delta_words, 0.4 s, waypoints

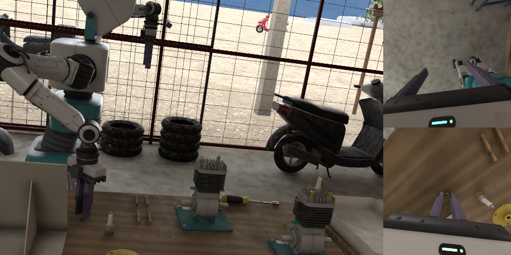R -255 608 1191, 0 100 0, 79 0 -61, 22. L -185 222 2015, 0 100 0, 18 0 -98, 128. Base. Camera 638, 3 24 97, 99 -14 0

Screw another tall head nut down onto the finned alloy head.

R right 1 down 14 cw 3 L right 0 B500500500
